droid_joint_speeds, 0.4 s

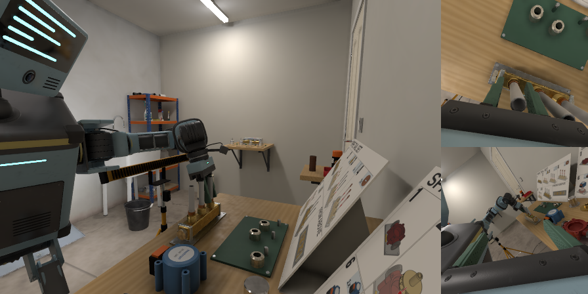R joints 72 28 0 121 -67 80 1, 425 -140 277, 0 100 -7, 92 -3 -39, 110. L joints 131 87 -90 125 -99 89 61, 434 445 80, 27 12 -96, 40 -92 0, 41. Torso joints 346. Camera 901 -47 324, -65 75 -13, 76 65 0

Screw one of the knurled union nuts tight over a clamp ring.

[0.00, 0.00, 0.00, 0.00, 0.00, 0.00, 0.00, 0.00, 0.10, -0.05, 0.15, -0.05, 0.14, 0.20, -0.04, 0.62, 0.000]
